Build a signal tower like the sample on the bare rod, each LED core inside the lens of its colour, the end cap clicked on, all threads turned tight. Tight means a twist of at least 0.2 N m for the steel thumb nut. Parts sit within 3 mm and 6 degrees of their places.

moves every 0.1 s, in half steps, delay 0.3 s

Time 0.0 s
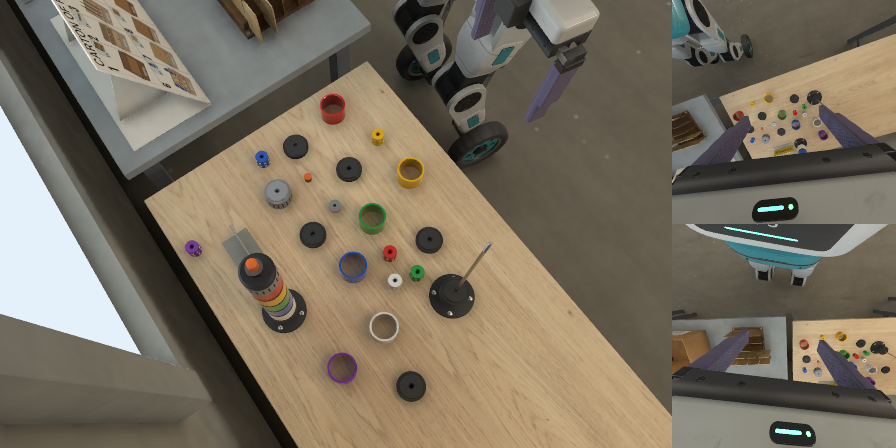C571 R513666469500600500542500409128e484612537 L550664358500600500542500409128e613614394

hold
B505500500
B519500500
B534500500
B544500500
B545500500
B536500500
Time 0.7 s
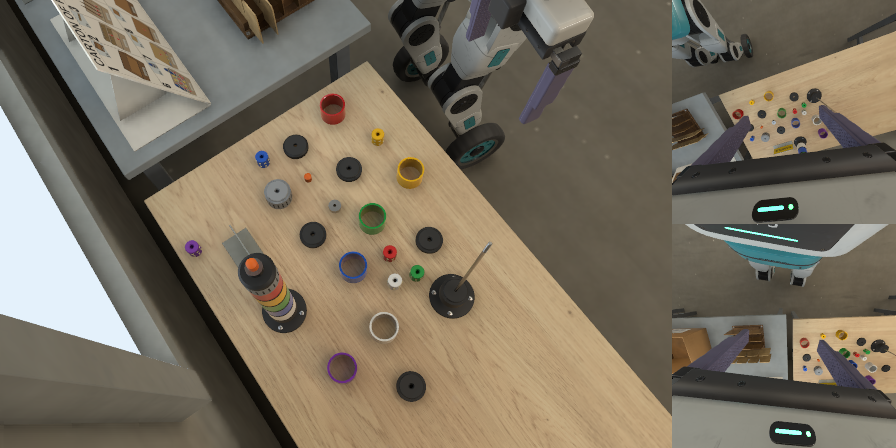C571 R507665466499600500542500409128e477612534 L544663356499600500542500409128e607614391

B520500500
hold
hold
B495500500
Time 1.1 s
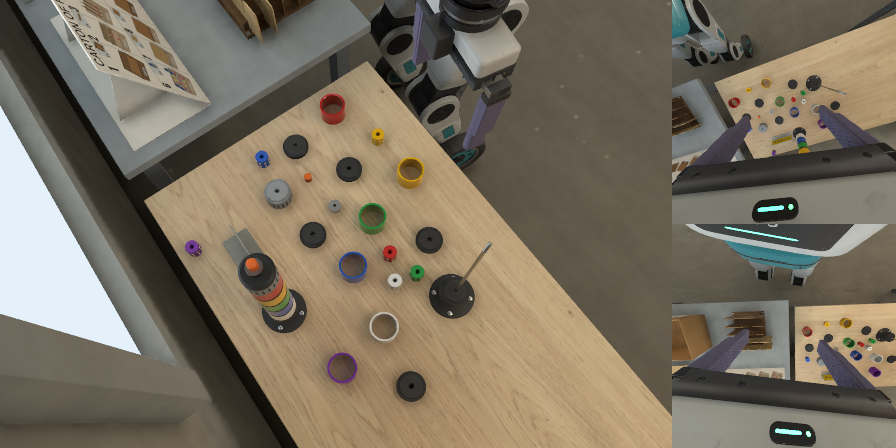C571 R492666459500600500542500409128e465612528 L529664349500600500542500409128e594614385

B490500500
B491500500
hold
hold
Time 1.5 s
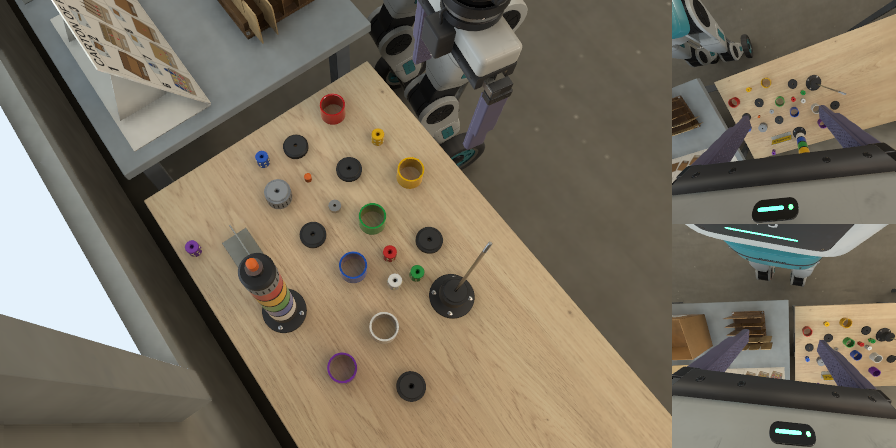C571 R493666460500600500542500409128e464612527 L530664349500600500542500409128e593614385

hold
hold
hold
hold
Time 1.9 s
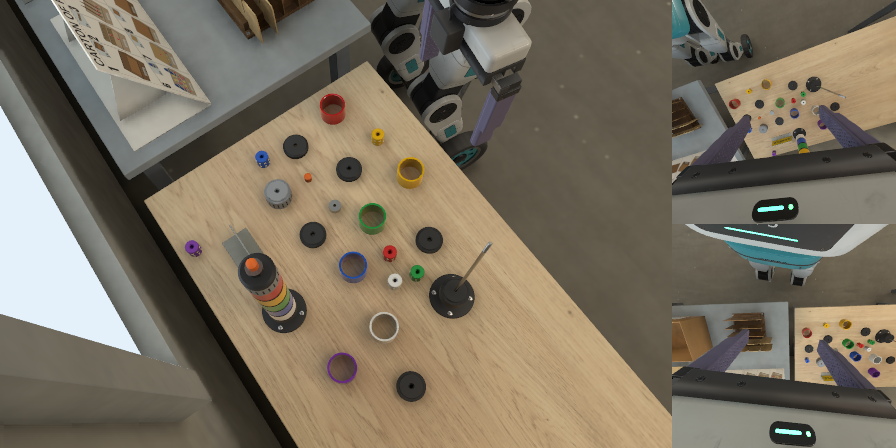C571 R495666460500600500542500409128e466612528 L531664350500600500542500409128e595614386

hold
hold
hold
hold
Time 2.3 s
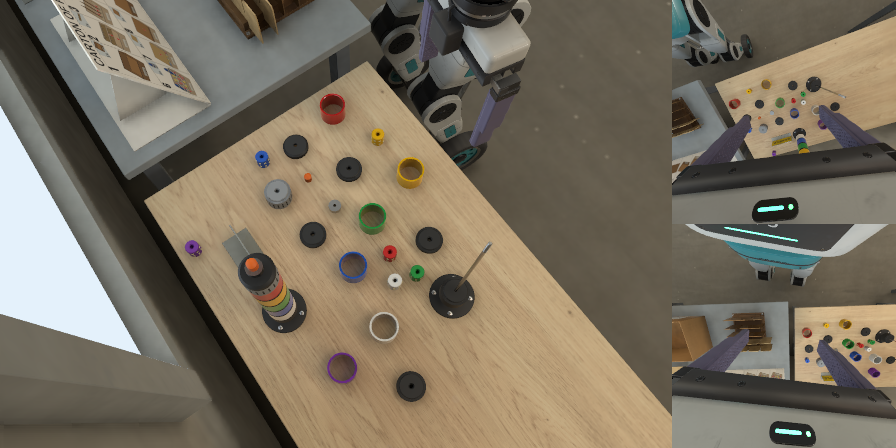C571 R495666460500600500542500409128e466612528 L532664350500600500542500409128e595614386

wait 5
B498500500
B495500500
B494500500
B496500500
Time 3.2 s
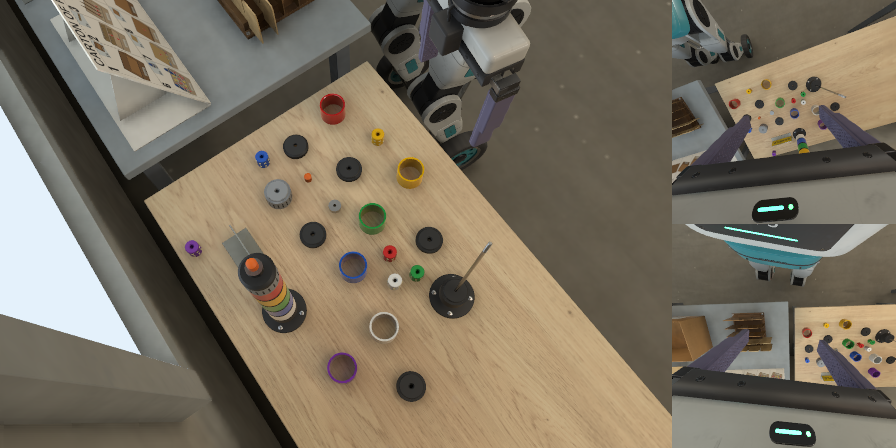C571 R495666460500600500542500409128e466612528 L532664350500600500542500409128e596614386

R500502500 L500502500 B502500500
R498514500e500512500 L498514500e500512500
R496530499e500528500 L496530497e498528500
R500542500e498542500 L500542500e500540500
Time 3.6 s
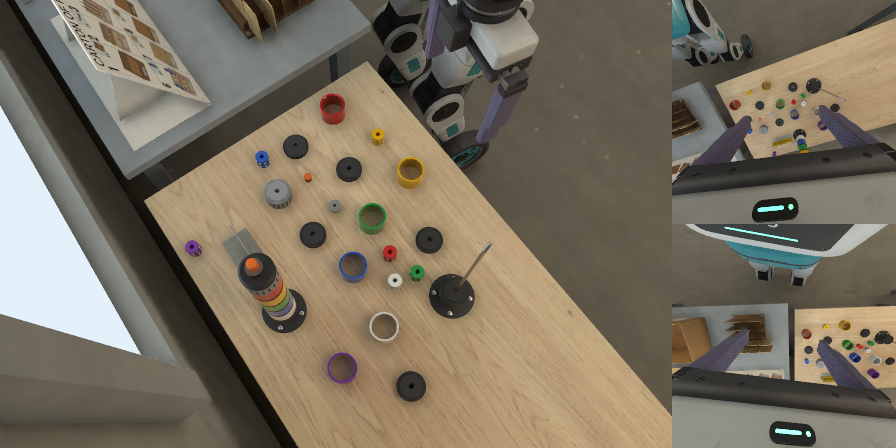C571 R497665461500600500542500409128e468612529 L534663351500600500542500409128e597614387

R504548501e496546499 L504548501e502546498
R500548500e498544500 L500550500e502546498
R498546500e500542500 L498546500e500544498
R500540500e500540500 L500540500e500540500
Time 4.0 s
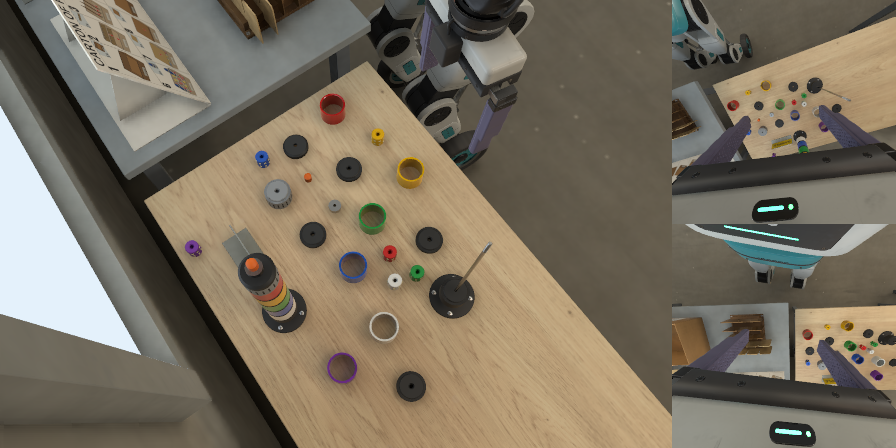C571 R496673461500600500542500409128e467617529 L533671351500600500542500409128e596620386

R500538500e500540500 L500538500e500538500
R500538500e500540500 L500538500e500538500
R500538500e502540500 L500538500e500540500
R500532500e504538501 L500532500e498538502
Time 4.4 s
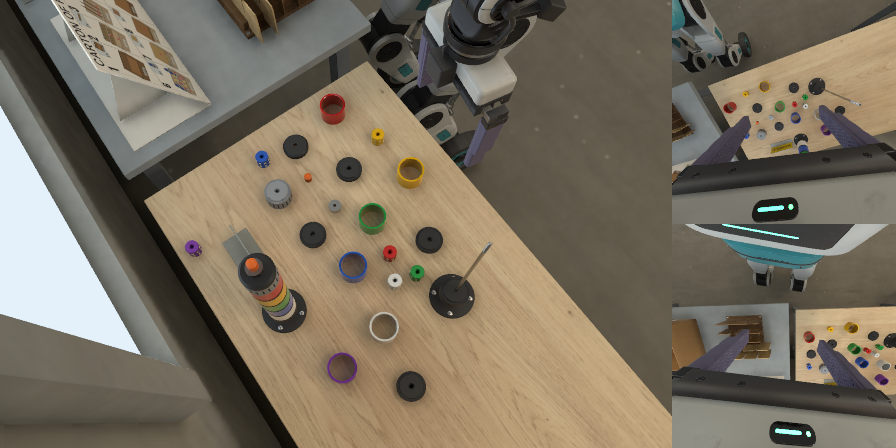C571 R496684461500600500542500409128e466629529 L533682351500600500542500409128e597631386

R500520500e504528499 L500520500e495526503
hold
hold
hold
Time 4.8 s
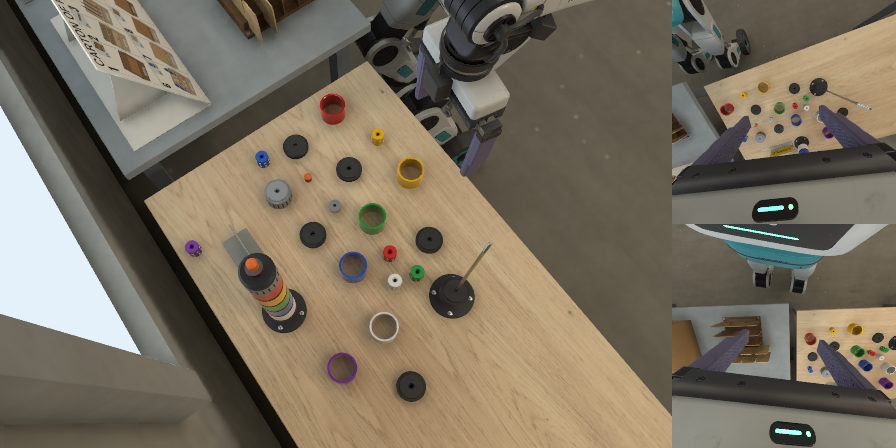C571 R496690461500600500542500409128e467635529 L533688350500600500542500409128e597638386

hold
hold
R500504500 L500504500
R500516500e500514500 L500514500e500516500
R500530500e502532500 L500530500e500532500
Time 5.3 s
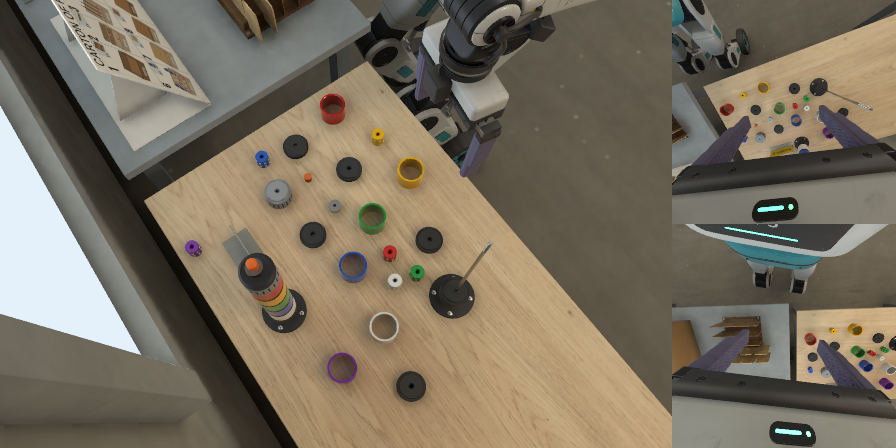C571 R496690461500600500542500409128e467637529 L533688351500600500542500409128e596639386

R500544500e500544500 L500544500e500544500
R500552500e498546500 L500552500e502548498
R500552500e496546499 L500552500e502546498
R500546500e498542500 L500546500e502542498
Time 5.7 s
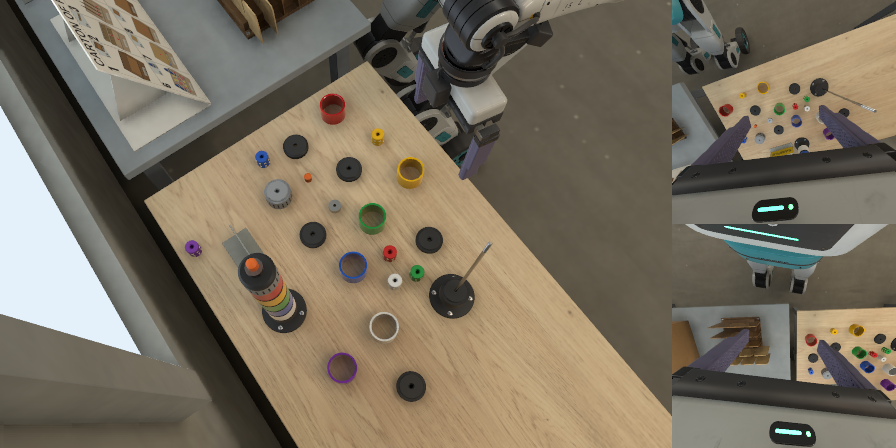C571 R496694461500600500542500409128e467640529 L533692351500600500542500409128e596643386

R500538500e500538500 L500540500e500540500
R500536500e502538500 L500538500e500540500
R500534500e502538500 L500534500e498538502
R500524500e504532499 L500522500e495530503
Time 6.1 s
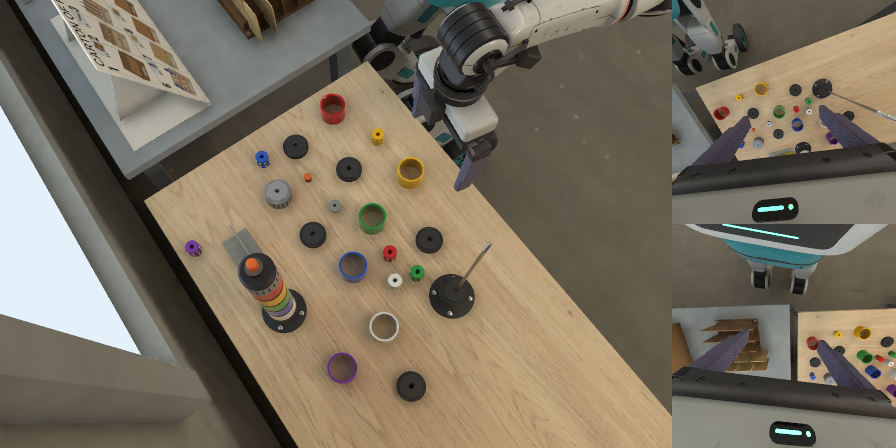C571 R496706461500600500542500409128e466652529 L533704351500600500542500409128e597655386

hold
hold
hold
hold
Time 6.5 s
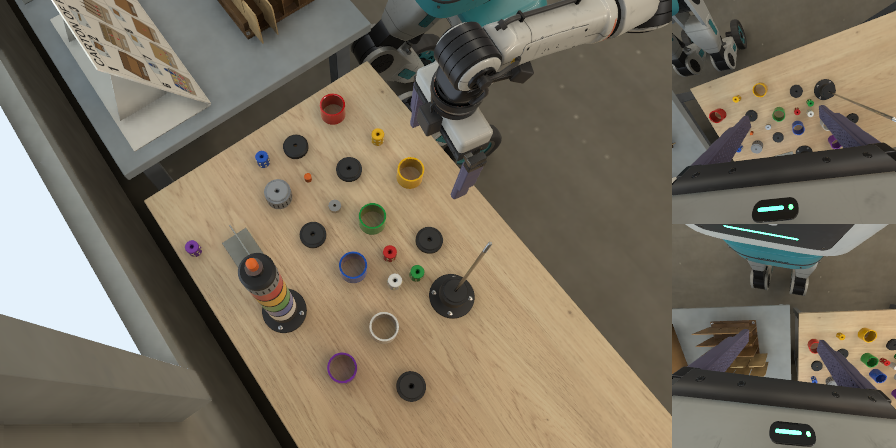C571 R496712461500600500542500409128e467658529 L533710351500600500542500409128e596661386

hold
L494516499497520504460
L489532496492540509460
L485542495490556510460
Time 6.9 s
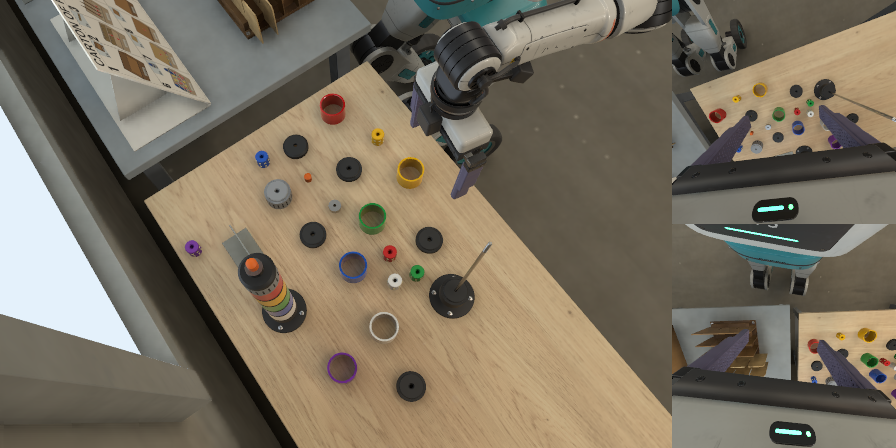C571 R496712461500600500542500409128e467658529 L533710351500600500542500409128e596661386

L483544494485566511460
L481544494483570511460
L483544494482570509460e528564481
L485542495478568508460e526566485
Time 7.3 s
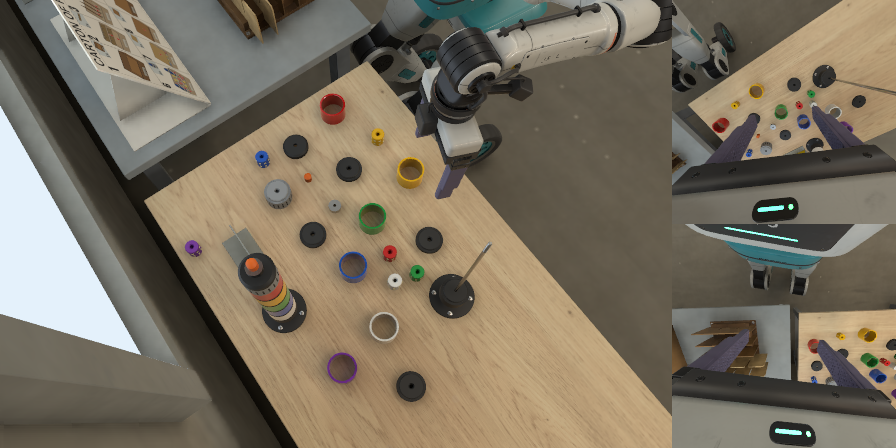C571 R496712461500600500542500409128e467658529 L530717350493600495510496401088e602671382

L485540495476568505460e525568487
L485538495474568505465e524554495
L485538495473566503500e527526508
L485536495471566500500e531506517
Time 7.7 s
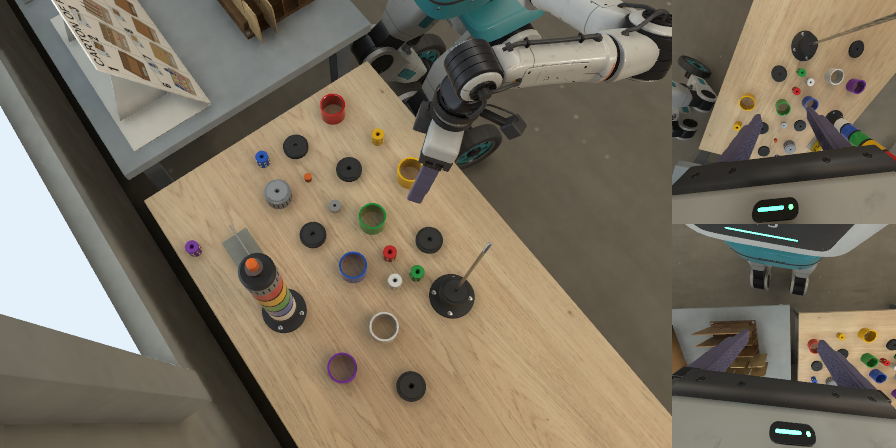C571 R496712461500600500542500409128e467658529 L527726349481597486460480411061e608685379

L487536495469566500500
L487536495467564499500
L485536495465564499500
L485536495464564497500
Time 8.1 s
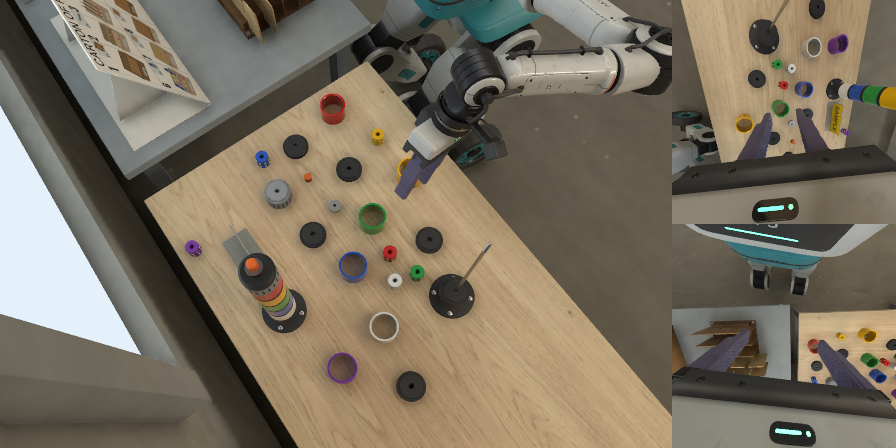C571 R496712461500600500542500409128e467658529 L523734347471593479423464447037e614688381

L485536495462562494500
L485536495460560494500
L485538495458558493500
L485538495457558491500
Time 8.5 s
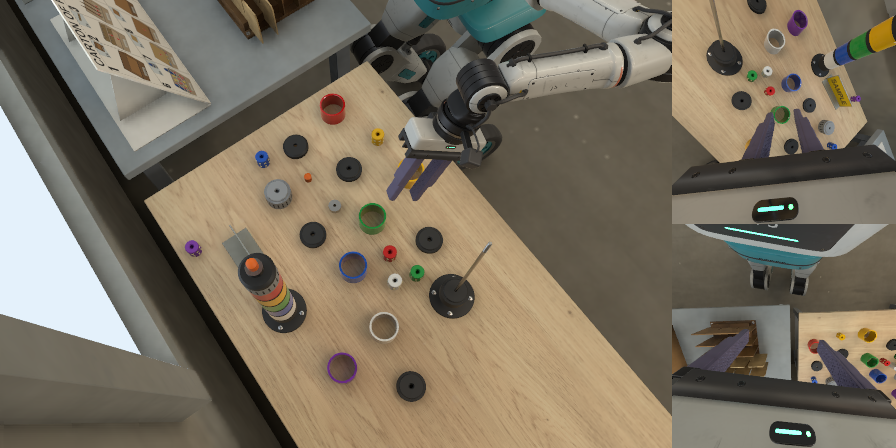C571 R496712461500600500542500409128e467658529 L520741346461588472410458493037e619687385

L485540495455556491500
L485542495455554491500
L485540495455550489500
L486534497463538490500
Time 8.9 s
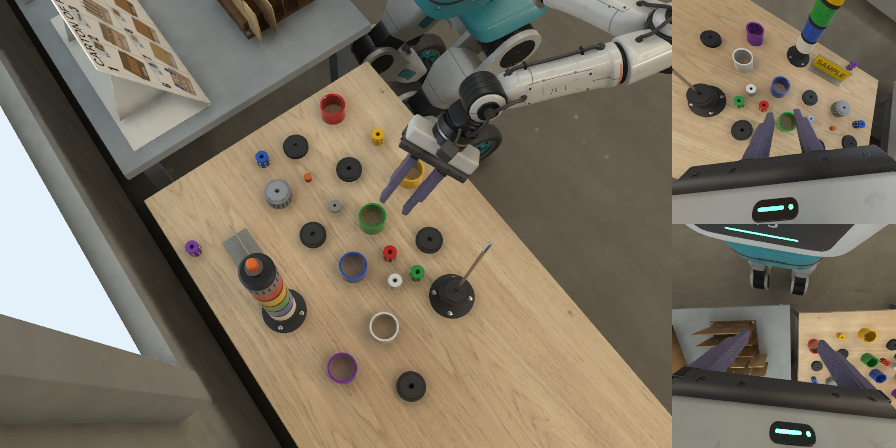C571 R496712461500600500542500409128e467658529 L517750345452580465416469545037e621686388

L490526500475526493500
L496514501486514497500
L498504500
hold
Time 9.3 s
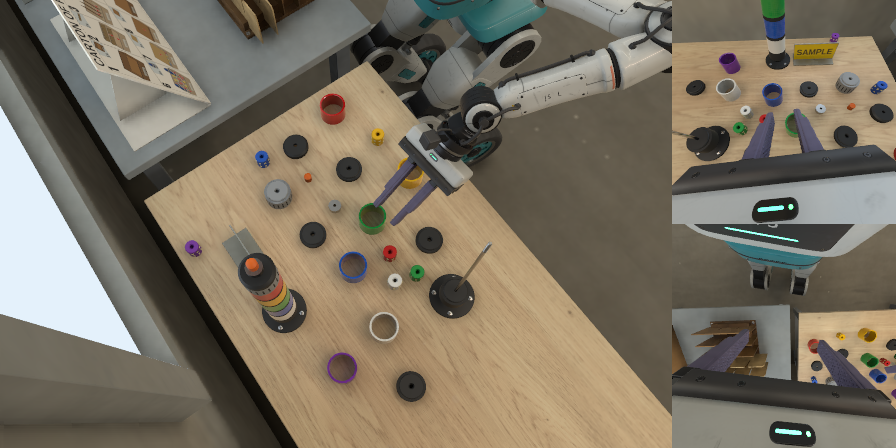C571 R496712461500600500542500409128e467658529 L513759344443572459439497579037e620686387

hold
hold
L500498500
L496494497500500502500
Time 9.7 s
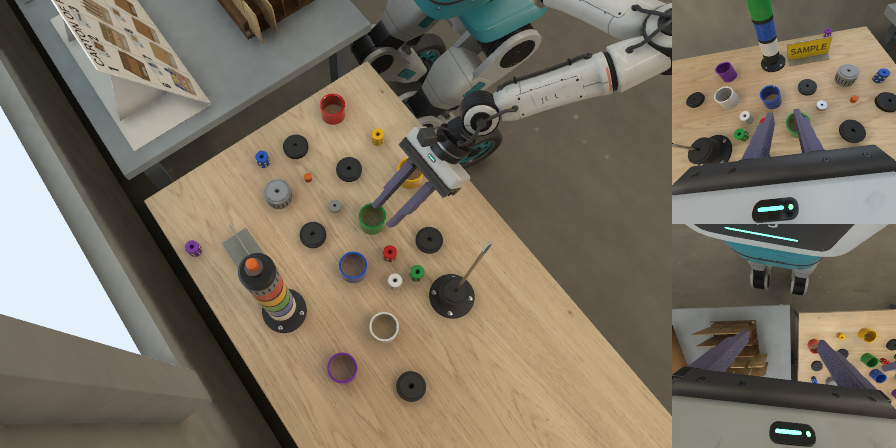C571 R496712461500600500542500409128e467658529 L513760344442570459442500582037e621686387

L491488494499498506500
L486482491496498509500
L481478492495500513500
L477470491494500517500
L473464490494500519500e502504500
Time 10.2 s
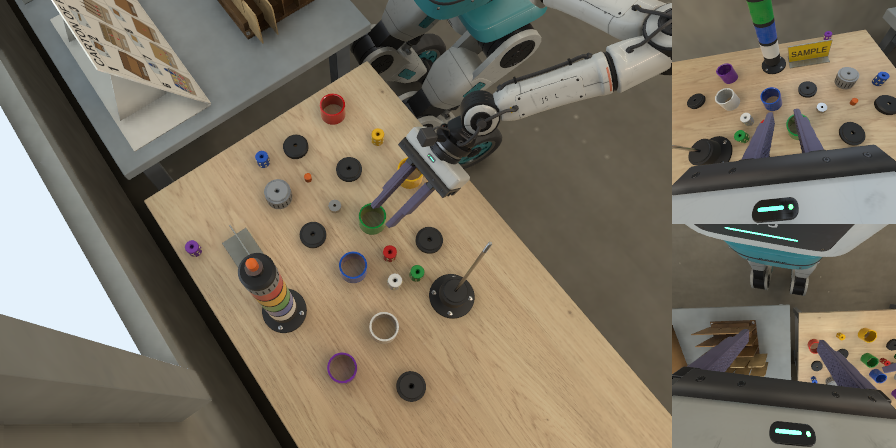C571 R496712461500600500542500409128e467658529 L511758343440568458442499581037e621686387

L469458494494502521500e502502500
L467454499493504523500e504502503
L465450503493506525500e504508501
L463448511494510527500e506510501
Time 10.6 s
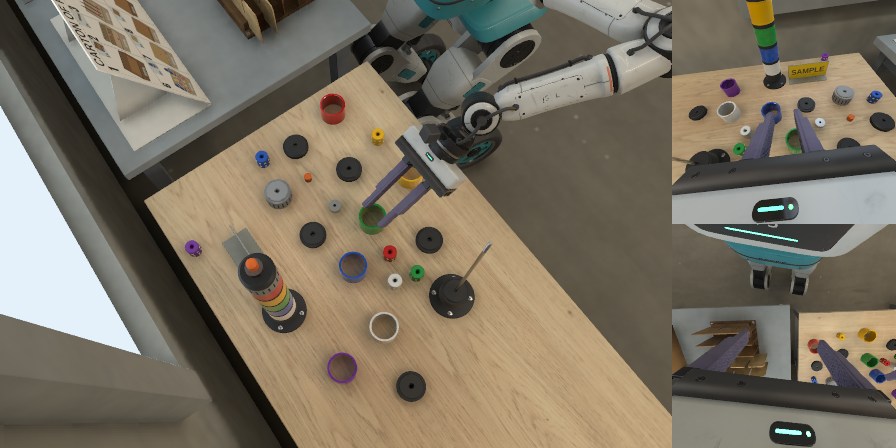C571 R496712461500600500542500409128e467658529 L506751342432558455442495582037e621688387

L461448519496512528500e506510501
L464450527499514526500e504512501
L466454538501518523500e506512501
L468460545502522521500e506510501
